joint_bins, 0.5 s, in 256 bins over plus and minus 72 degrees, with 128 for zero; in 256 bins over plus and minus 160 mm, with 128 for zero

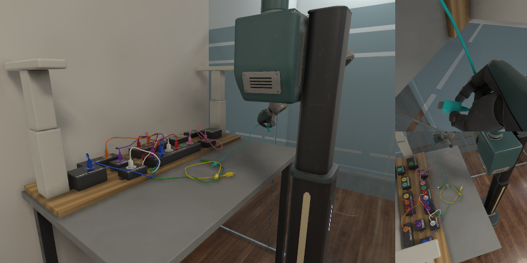R joints 85 109 -130 110 -9 -38 49, 299 -618 101, 0 -75 -66, 99 7 -9, 5, tips 15 32 124, 16 60 125, 7 45 64, -10 43 57, -22 42 52. Torso joints 754. Base. Camera -240 706 402, 61 -76 -23, -78 -62 -1

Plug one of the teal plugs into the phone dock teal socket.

128 128 128 128 128 128 128 0 128 128 128 128 128 128 128 128 128 128 128 128 128 128 128 128 128 128 128
